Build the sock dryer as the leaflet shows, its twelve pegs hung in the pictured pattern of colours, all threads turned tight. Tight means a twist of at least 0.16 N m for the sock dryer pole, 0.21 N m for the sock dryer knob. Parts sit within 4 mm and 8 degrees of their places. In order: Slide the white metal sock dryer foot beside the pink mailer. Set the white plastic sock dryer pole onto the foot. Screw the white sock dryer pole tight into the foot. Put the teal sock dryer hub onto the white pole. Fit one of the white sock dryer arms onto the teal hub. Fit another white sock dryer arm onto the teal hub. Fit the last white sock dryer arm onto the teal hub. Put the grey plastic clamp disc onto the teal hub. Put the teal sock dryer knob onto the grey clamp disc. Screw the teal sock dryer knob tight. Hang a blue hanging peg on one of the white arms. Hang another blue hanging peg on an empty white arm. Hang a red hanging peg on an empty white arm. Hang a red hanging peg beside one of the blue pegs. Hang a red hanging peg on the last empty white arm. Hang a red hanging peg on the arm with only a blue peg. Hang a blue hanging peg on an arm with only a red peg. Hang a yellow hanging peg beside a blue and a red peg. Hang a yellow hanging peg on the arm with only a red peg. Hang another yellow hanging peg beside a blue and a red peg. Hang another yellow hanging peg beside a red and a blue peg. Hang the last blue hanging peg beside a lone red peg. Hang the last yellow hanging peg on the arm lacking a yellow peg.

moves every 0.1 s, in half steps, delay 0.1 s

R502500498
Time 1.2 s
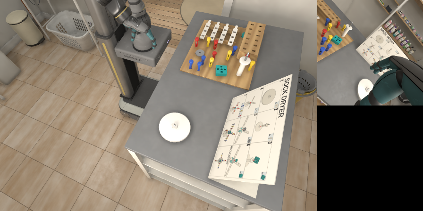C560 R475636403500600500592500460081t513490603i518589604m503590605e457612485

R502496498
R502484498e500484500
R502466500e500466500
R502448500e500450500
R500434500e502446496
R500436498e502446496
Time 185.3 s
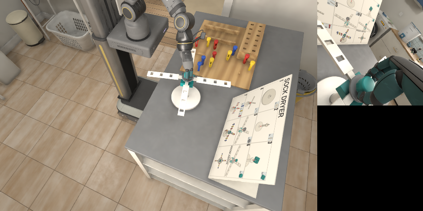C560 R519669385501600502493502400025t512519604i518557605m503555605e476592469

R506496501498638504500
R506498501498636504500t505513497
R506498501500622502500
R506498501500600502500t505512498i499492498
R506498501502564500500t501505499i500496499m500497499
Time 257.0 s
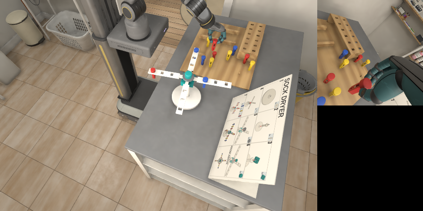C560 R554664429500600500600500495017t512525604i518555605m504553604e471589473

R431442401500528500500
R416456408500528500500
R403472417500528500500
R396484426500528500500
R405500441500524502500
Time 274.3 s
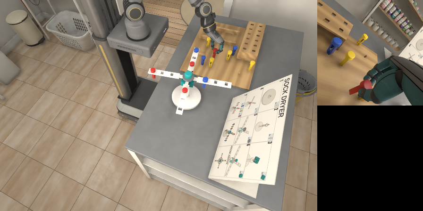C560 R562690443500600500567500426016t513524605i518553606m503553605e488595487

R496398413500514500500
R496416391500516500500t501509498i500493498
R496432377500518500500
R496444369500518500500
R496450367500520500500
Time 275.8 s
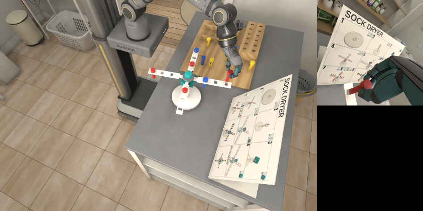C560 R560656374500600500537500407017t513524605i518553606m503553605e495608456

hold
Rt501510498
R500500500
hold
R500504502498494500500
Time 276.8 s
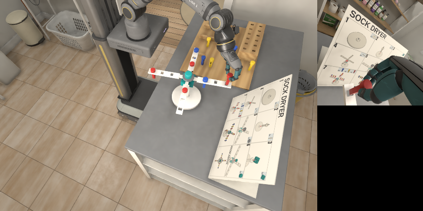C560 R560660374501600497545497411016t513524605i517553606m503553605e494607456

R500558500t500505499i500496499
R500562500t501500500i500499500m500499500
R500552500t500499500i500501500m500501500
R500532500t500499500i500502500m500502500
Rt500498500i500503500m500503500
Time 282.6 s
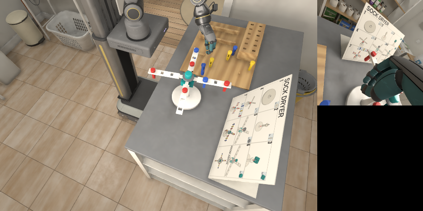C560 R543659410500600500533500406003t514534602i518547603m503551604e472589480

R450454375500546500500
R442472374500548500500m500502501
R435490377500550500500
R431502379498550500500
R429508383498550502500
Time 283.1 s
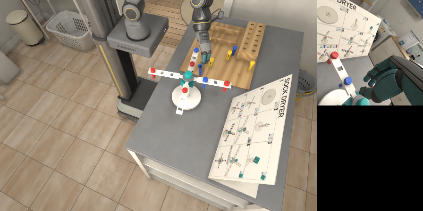C560 R533649385500600501502501400012t513527604i518552605m503552605e483593473

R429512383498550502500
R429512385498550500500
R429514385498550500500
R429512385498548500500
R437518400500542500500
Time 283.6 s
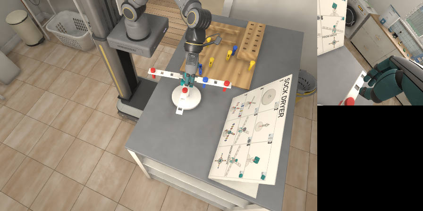C560 R518651361500600501466501406012t513527604i518552605m503552605e492604458

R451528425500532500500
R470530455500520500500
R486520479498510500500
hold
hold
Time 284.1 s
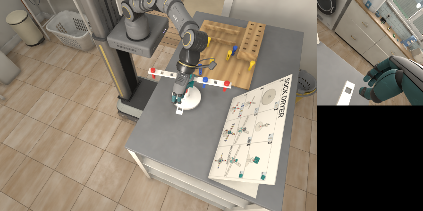C560 R509656346500600501446501416012t513527604i518552605m503552605e492618442

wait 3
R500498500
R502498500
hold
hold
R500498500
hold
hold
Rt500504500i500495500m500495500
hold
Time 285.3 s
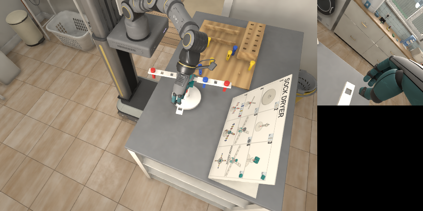C560 R509656346500600500446500416012t513527604i518552605m503552605e492618442

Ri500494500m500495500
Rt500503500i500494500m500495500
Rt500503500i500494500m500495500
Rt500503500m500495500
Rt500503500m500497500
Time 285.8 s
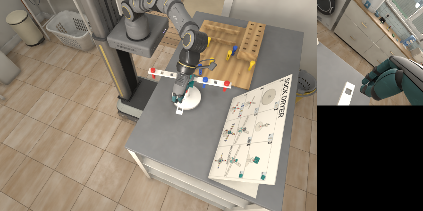C560 R509656346500600500446500416000t513532604i518544606m503545605e492618442

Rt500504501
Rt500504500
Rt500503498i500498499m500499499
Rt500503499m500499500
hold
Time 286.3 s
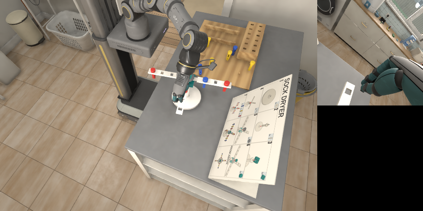C560 R509656346500600500446500416000t513534605i518542605m503542605e492618442

R500496502t501505499i500498500m500499500
R503478506500498500500t501505499
R510458519500496500500t501504499i499500500m500500499
R530458549500488500500t500498500i500504501m500505501
R546472583500480500500t500489500i500513501m499514501
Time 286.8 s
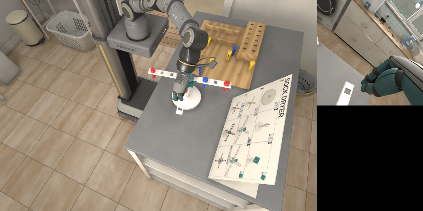C560 R509654347500600500447500415000t512534605i518542605m503541605e492617443

R560494608500474500500t500483500i501519500m500516501
R565508621500470500500t500484499i500517499m500517499
R565522621500470500500
R565532619502470502500
R564544614502472500500t500498500
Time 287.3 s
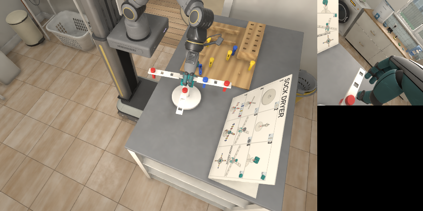C560 R521652367500600499462500407030t512518604i518561606m503560605e492602463

R564552612502472500500
R560560610502474500500
R560564608502474500500
R560568606502474500500
R560568606500474500500
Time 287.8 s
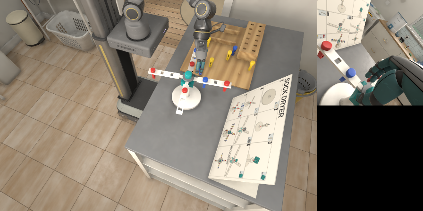C560 R533662390500600500481500402034t512515604i518562605m503563605e489596477

R558570606500474500500
R558568606500474500500
R558568606502474500500
R558568604502474500500
R558568604502474500500
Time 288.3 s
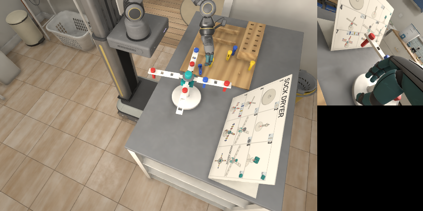C560 R546677413500600500500500400034t512515604i518562605m503563605e489595485

R557568600500474500500
R544562583500480500500
R533552559500486500500
R517534532
hold
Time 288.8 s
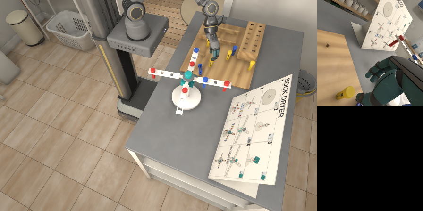C560 R556690432500600499516500401034t512515604i518562605m503563605e494599492

R502506502
hold
R500500498
R500498498500498500500
hold
hold
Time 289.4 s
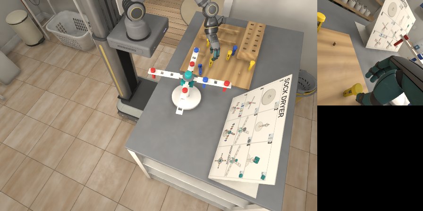C560 R557692433500600500517500402034t512515604i518562605m503563605e495600493

hold
hold
hold
R500502498
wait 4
R498514498
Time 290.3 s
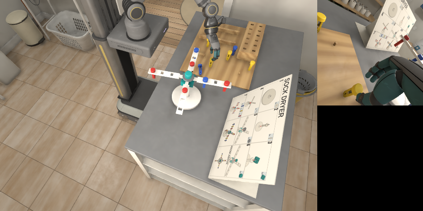C560 R557692433500600500518500402034t512515604i518562605m503563605e495600493

R496530498t500503500i500497500m500498500
R496542498t500509500i500495500m500492500
R498542500t500511500i500495500m500490500
R498528500t500504500i500494500m500496500
Rt500504500i500495500m500496500
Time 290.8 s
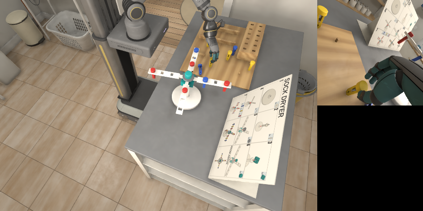C560 R557698433500600500518500402022t512522604i518558605m503556605e498603493

R500504498t500500499i500498499m501500500
Rt501506499i500498499m501498500
Rt501509497i500496498m500498499
Rt501508498
R498486496i499495499m500497499
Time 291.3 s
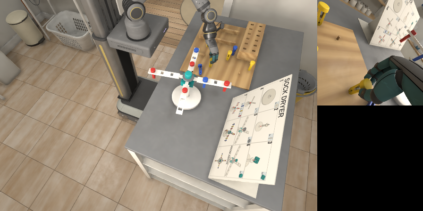C560 R557700433500600500518500402017t513525604i518555605m504554605e499604494

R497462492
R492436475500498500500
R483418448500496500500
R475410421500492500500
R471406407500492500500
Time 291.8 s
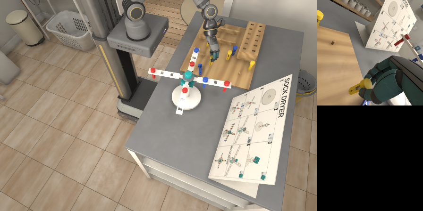C560 R556692430500600500519500402017t513525604i517555605m503554605e495600491

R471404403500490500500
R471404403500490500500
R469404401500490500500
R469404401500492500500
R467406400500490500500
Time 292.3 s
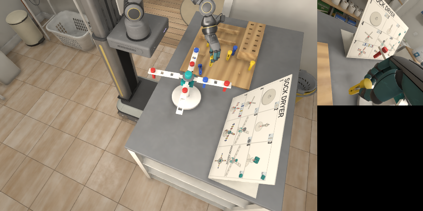C560 R550672411500600500526500403017t513525604i517555605m503554605e485594481

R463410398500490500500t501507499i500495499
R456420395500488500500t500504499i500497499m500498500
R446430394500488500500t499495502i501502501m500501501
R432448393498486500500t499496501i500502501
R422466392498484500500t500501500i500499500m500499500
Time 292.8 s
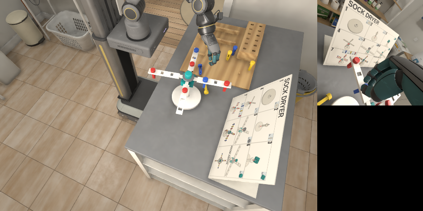C560 R542654390500600500533500406006t513532603i517550604m504551604e481593472

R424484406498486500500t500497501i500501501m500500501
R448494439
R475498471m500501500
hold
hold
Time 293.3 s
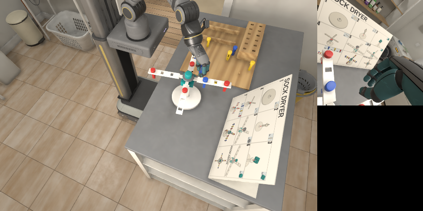C560 R529650373500600500540500408012t513527604i518552606m504552606e479594465

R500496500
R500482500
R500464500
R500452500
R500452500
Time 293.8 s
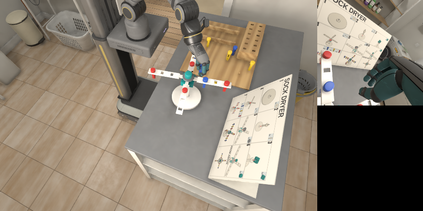C560 R529648373500600499540499408013t513527604i518553606m504552605e479594465

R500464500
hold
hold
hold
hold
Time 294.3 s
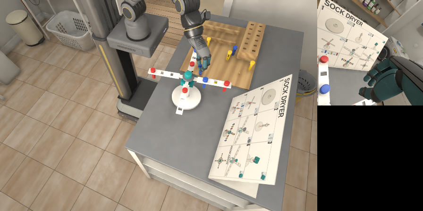C560 R529641373500600499540499408013t513526604i518553606m504552605e478594465

Rt500499500i500502500
Rt500491502i500511502m500495497
Rt500479502i498521502m501485480
Rt500472500i496529499m501484465
Rt500472497i496523497m501492466
Ri497516496m501498479
Rt500489498
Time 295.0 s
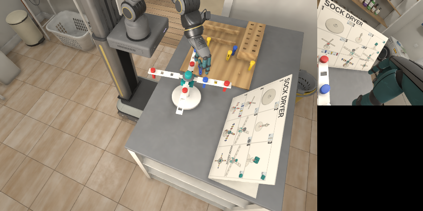C560 R529641373500600499540500408045t513501606i514581606m505536573e478594465

Ri499504499m500500496
Rm500501497
hold
R503492506498496500500
R506480523496488500500
R507474529496486500500
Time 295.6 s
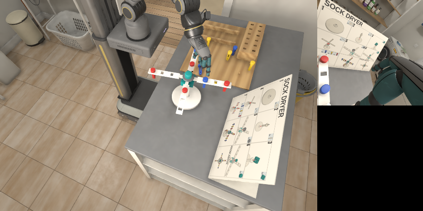C560 R529641374500600499541499409060t513490603i513589604m505537563e478594465

Re473488510
R501490510498494502500e476494496
R500498500e475496488
Re477500486
R500500500500500500500
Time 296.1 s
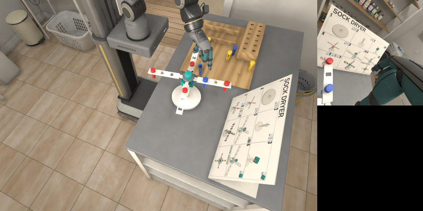C560 R530638377500600497547497412060t513490603i513589604m505537563e473592466

Re479500486
R502498504t500506501i500498501
R506498525496488500500t500512501i500493501
R513498553490474501500t500515501i500489501
R517500578486462503500t500513500i500488500
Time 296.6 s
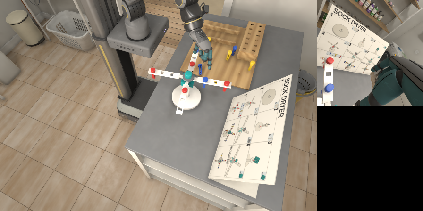C560 R530638378500600497548497412054t513495604i513586605m505537563e469591465

R518502588484456504500t500512500i500488500
R518506588483456506500t500507500i500487500
R520512588483456508500t500508500i500494500
R520520588485456509500t500505500i500495500
R520528590485456509500t500503500i500496500
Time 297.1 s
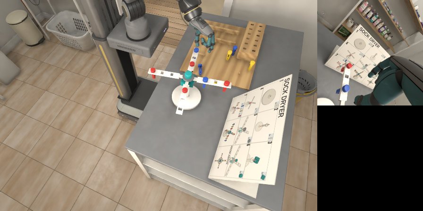C560 R534638395499599485571489430028t513511605i513567605m505537563e463588477

R520540590485456511500t500498500i500499500
R518550590485458513500t500503500i500494500m500500499
R520560588485458513500t500501500i500499500m500499500e484500537
R520568588485458515500t500506499i500495499m500500499
R520578588485458515500t500500499i500501500m500500501
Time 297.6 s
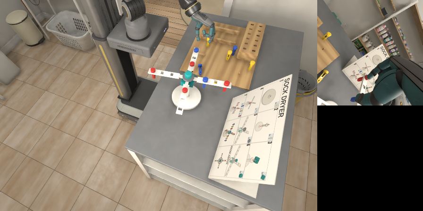C560 R537647413499596473590489457022t513515605i513562605m505537562e457587487

R520586588485458515500t500499500
R518596584487462515500
R515602574489466515500
R513594555491474511500
R509578537495482508500
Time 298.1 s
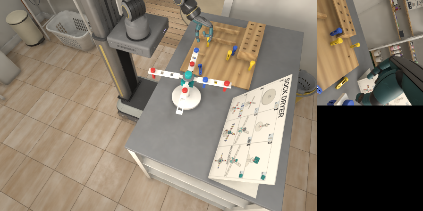C560 R541665431498592461599496485022t513515604i513563605m505537563e457587489

R506564523495488506500
R504556516498492504500
R505544511
R504534504e526502498
R504530502500498500500e530502503
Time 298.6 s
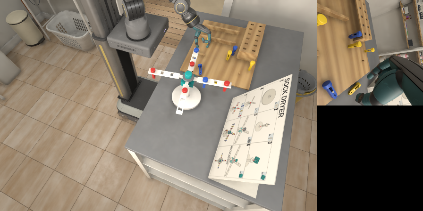C560 R542678436498591458600500494023t513515604i513563605m505537563e462587485

R502528500e536496505
R500538502e536502505
R502538504
R502534504
R502528502
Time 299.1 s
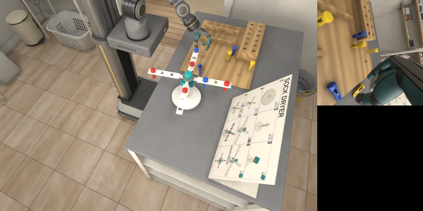C560 R542684437498591458600500495023t513515604i513563605m505537563e468588487

R500542500
R500568500500498500500
R500588498
R500590500
R498570500
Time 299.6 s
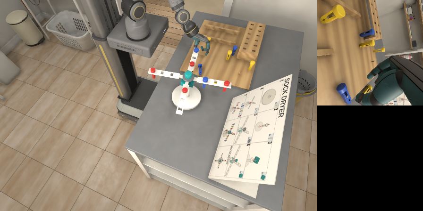C560 R543695437498591458600500496023t513515604i513563605m505537563e481592492

R498540500
hold
R500504498
hold
hold
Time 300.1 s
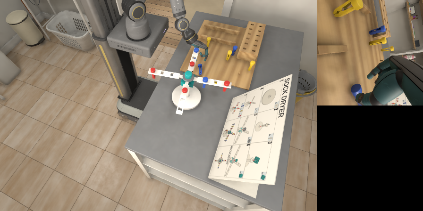C560 R542704437498591458600500496023t513515604i513563605m505537563e492598496

R499514488
R498528480500502502500t500503500i500498500
R498540476t500509500i500492500
R498540478t500502500i500498500m500500499
R497528486t500506499i500494499m500500498
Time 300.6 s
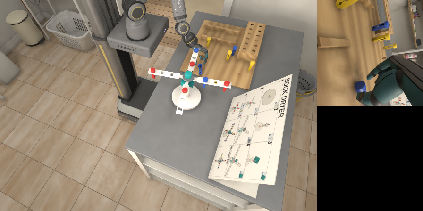C560 R542708435497591458600501495016t513519604i513559605m505537563e496601496

R499514492t500503500i500497500m500500499
Ri500496500
Rt500503500i500497500m500500501
Rt500501500i500499500
Rt500504499i500496499m500500499
Rt501507498i501493498m500500497
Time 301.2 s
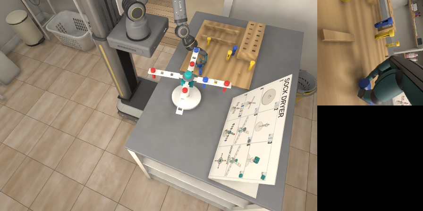C560 R542711433497591458600501495011t513523604i513556605m505537562e500605496

hold
R500484498t501507498i501493498m500500497
R500456498t500507499m500500497
R500420498
R500390500m500500497
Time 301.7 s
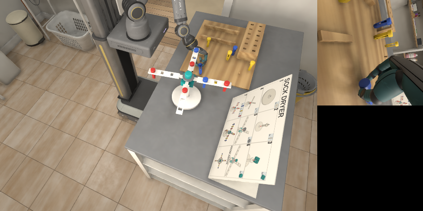C560 R542709433497591458600501495009t513524604i513555605m505537558e498603495

R500386498
R498404498
R498428496m500500498
R500440498
R500446500
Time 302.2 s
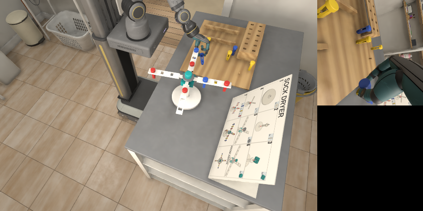C560 R542689434498591458600500495009t513524604i513555605m505537555e474589487

R498438500m500501499e406490435
R492414495502502498500e367506393
R481388484502506496500
R464374473505510494500
R449374465509514495500
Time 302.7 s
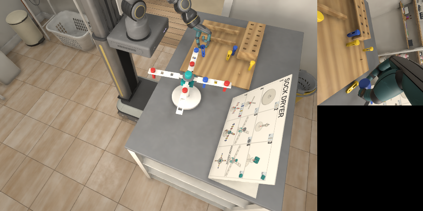C560 R541673433498591459600500495010t513524604i513555605m505538553e452589471

R434382460511518493500
R422390452515522493500
R414398450515524491500
R411404445517524492500
R409408443517526492500
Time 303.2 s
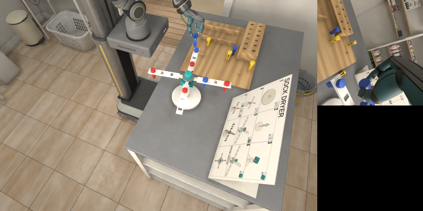C560 R528649425498594466598495482010t513524604i513555605m505538553e426601458

R405414441517526492500
R401422438517528494500
R396432436519530494500
R390446433521532494500
R386460431521534494500
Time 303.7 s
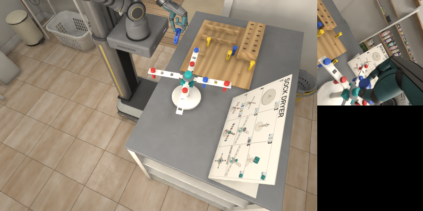C560 R508632413499597478592492463010t513524604i513555605m505538553e414610459

R384474429521534494500
R382486427520536496500e476526504
R384494427520536498500e480524498
R394502432518532498500e486518497
R417510446514526499500e492510503
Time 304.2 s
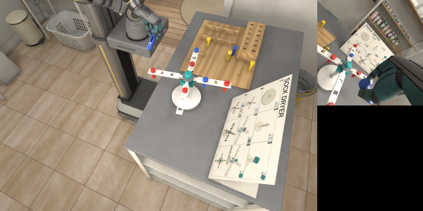C560 R484627399500600493580496440010t513524604i513555605m505538553e408615461

R446508459510520501500e499498506
R477492466506520501500e516478503
R504476462502524500500
R521474450500534500500
R530480439500540502500
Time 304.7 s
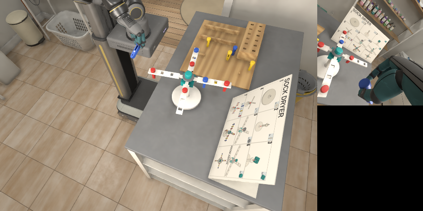C560 R472626390500600501569500427010t513524604i513555605m505538553e409614461

R532486433500544502500
R535488429498546502500
R535490429498546500500
R535490429498548500500
R535490429498546500500
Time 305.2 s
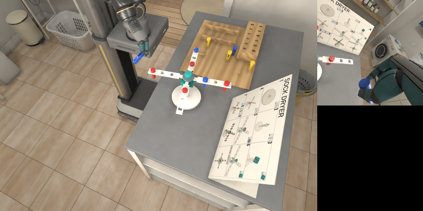C560 R478623376500600501544501410010t513524604i513555605m505538553e421605457

R535490431498546500500
R535488431498546500500
R532492435498544502500
R530500443498540502500
R524508456498530502500
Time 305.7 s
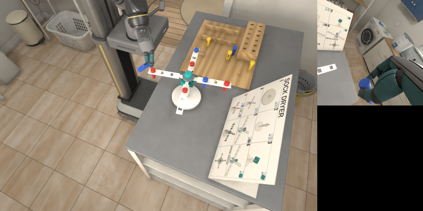C560 R485621362500600502512502401010t513524604i513555605m505538553e438601448

R515510473498518500500
hold
hold
hold
hold
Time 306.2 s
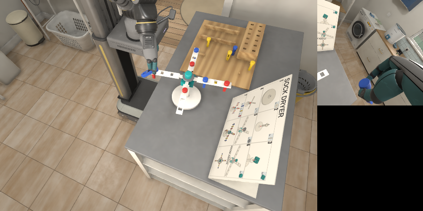C560 R487623356500600501499501400010t513524604i513555605m505538553e445603444

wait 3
Re515486513
Re526478523
R502498500e533472529
Re534476527
Rt501508498e532478525
